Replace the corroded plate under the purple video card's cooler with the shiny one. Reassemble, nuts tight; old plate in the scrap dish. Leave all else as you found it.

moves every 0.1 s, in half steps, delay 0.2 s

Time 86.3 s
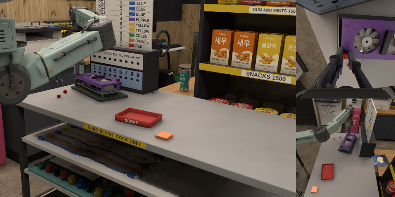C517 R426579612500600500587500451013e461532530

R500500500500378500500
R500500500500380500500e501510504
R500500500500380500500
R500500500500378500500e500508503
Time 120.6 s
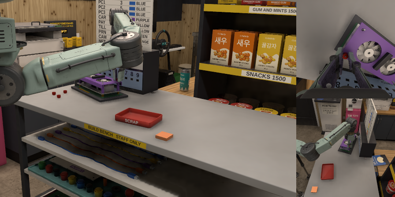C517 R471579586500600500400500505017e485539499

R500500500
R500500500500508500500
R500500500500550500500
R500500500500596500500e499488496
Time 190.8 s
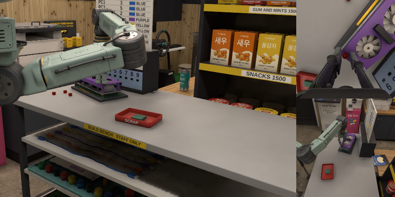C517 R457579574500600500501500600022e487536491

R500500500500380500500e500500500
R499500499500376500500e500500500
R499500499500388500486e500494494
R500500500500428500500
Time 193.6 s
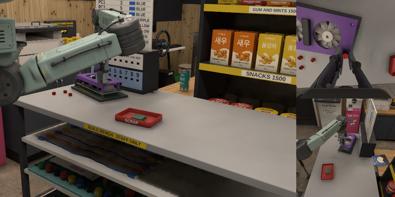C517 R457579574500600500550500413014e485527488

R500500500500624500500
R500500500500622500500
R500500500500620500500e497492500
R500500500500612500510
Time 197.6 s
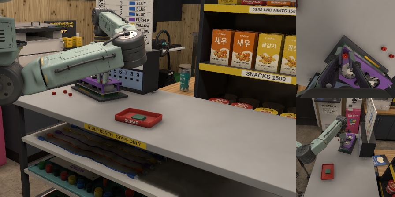C517 R457579574500600500403500523014e488537491

R500500500500620500500
R500500500500622500500e493468490
R500500500500622500500e492464488
R500500500500624500500e489462491
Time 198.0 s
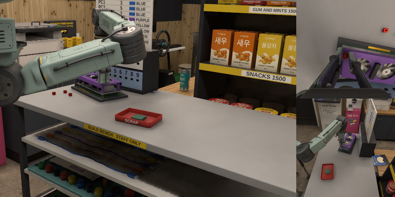C517 R457579574500600500439500580014e486531490

R500500500500620500500e496488498
R500500500500622500500
R500500500500620500500e500500500
R500500500500622500500e501504501
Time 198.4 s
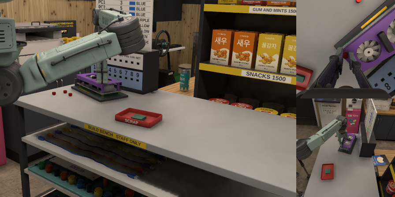C517 R457579574500600500536500593014e485527489

R500500500500624500500
R500500500500622500500e500500500
R500500500501620501500
R500500500501622501500e503506500
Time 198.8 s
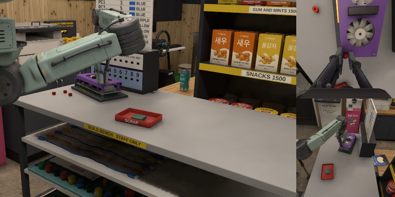C517 R457579574500600500595500531014e485526489

R500500500500620500500
R500500500500624500500e500502503
R500500500500624500500
R500500500500622500500e499498499
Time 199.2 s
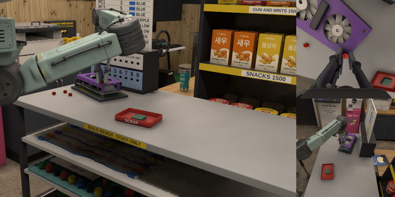C517 R457579574500600500589500454014e485526489

R500500500500624500500e503506500
R500500500500622500500
R500500500500624500500e501504501
R500500500500624500500
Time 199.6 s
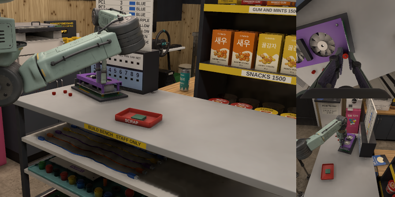C517 R457579574500600500520500402014e485526489

R500500500500620500500
R500500500500614500510e489468494
R500500500500572500508
R500500500500528500500
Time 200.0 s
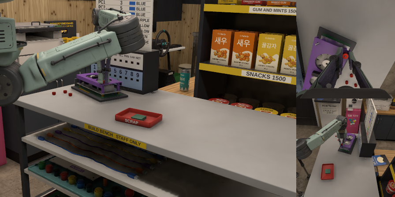C517 R457579574500600500436500423014e484523488

hold
R500500500500492500500
R500500500500450500500
R500500500500404500500e511528503
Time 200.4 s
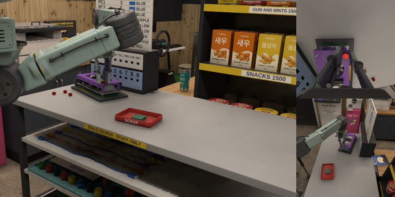C517 R457579574500600500421500439022e484522488

R500500500500380500500
R500500500500376500500e511534506
R500502500500378500500
R500502500500380500500e508532506
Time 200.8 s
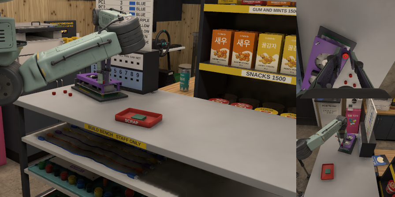C517 R457579574500600500478500403022e486529489

R501500501500380500500
R501500501501378499500e505530509
R500500500500378500500e503520509
R500500500500380500500e499494499
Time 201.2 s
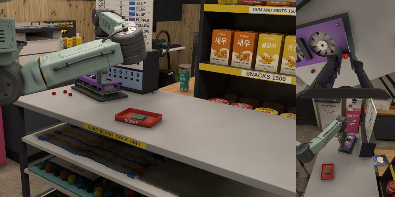C517 R457580574500600500571500429022e488536491

R501500501500380500500e499496501
R500500500501380499500e501504499
R499500501500380500500e499494499
R500500500500378500500e499496501
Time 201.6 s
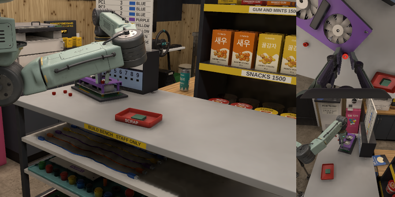C517 R457579574500600500600500500022e488537491

R500500500500378500500e500500500
R500500500501376499500e500496497
R500500500501380499500e501506501
R499500501500380500500e501510504
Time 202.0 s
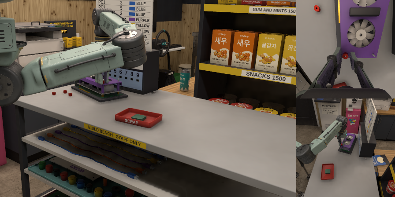C517 R457580574500600500562500579022e488536491

R499500501500380500500e499496501
R500500500500380500500e500500500
R500500497500378500500e500500500
R500500500500380500500e499494499
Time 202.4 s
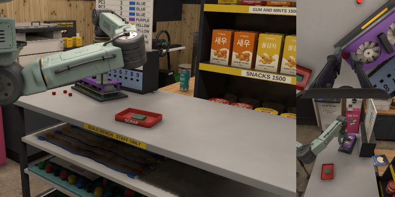C517 R457579574500600500467500594022e488537491

R500500500501376499500e500502500
R500500500501384499486
R500500500500426500500e503514503
R500500500500472500500
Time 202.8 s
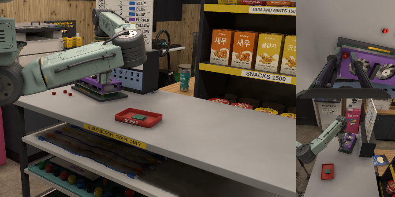C517 R457579574500600500410500544022e488538492

R499500499500494500500
R500500500
hold
hold
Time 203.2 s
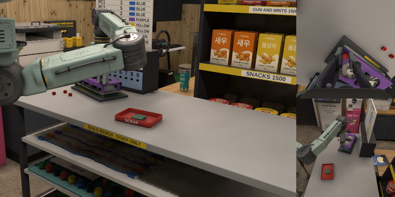C517 R457580574500600500403500523014e488538492

hold
hold
R500500500500550500500
R500500500500600500500e496478496
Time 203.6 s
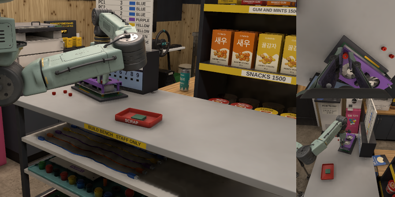C517 R457580574500600500403500523013e488538492

R500500500500622500500
R500500500500620500500e493468493
R500500500500620500500
R500500500500622500500e490464493
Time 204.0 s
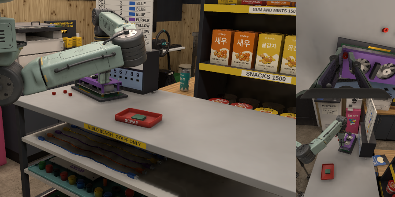C517 R457580574500600500440500580013e487533490

R500500500499622501500
R500500500500622500500
R500500500500620500500e497492497
R500500500500624500500
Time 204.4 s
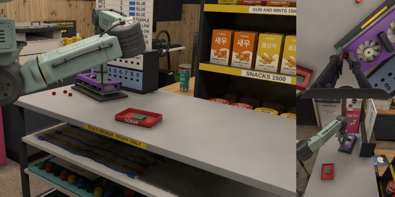C517 R457580574500600500535500594013e485527489

R500500500500624500500e501504501
R500500500500620500500
R500500500501622501500e501502499
R500500500501624501500
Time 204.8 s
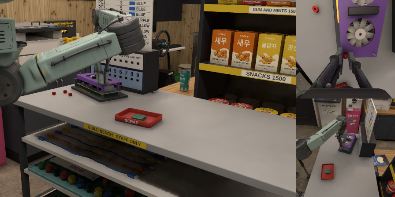C517 R457580574500600500591500541013e485527489

R500500500500624500500e500500500
R500500500500624500500e501504501
R500500500501620501500
R500500500501622501500e501504501
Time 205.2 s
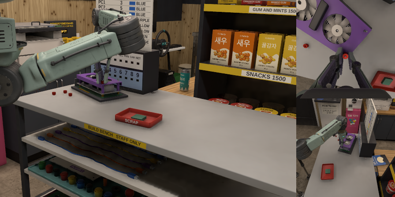C517 R457580574501600500589500454013e485527489

R500500500500622500500
R500500500500622500500e501506501
R500500500500622500500
R499500501500620500500
